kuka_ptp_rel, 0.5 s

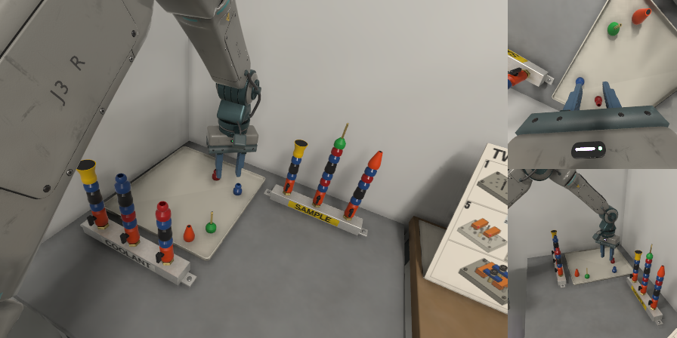R joints -2 48 -4 86 4 46 -34, 646 0 919, 1 0 -100, -52 85 0, 38. Torso joints 580. Base. Camera 133 -151 1335, 79 14 -60, 27 -95 14

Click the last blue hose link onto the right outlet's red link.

PTP_REL {A1 1.56, A2 8.10, A3 -0.01, A4 -9.85, A5 -0.38, A6 2.47, A7 -0.87}
